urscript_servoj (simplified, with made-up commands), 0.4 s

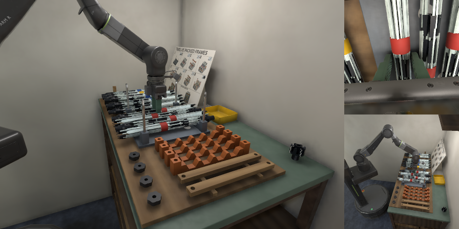R joints 34 60 65 0 55 11, 537 -395 52, 0 0 -100, -70 -72 0, 37. Torso joints 443. Base. Camera -151 -734 343, 87 34 -37, 37 -93 1
servoj([0.5862, 1.0449, 1.1315, 0.0015, 0.9658, 0.1867])
rq_move(170)
set_torso([0.443])
set_base([0.000, 0.000, 0.0000])

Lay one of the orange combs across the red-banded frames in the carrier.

servoj([0.5865, 1.0000, 1.1279, 0.0015, 1.0143, 0.1865])
set_base([0.000, 0.000, 0.0001])
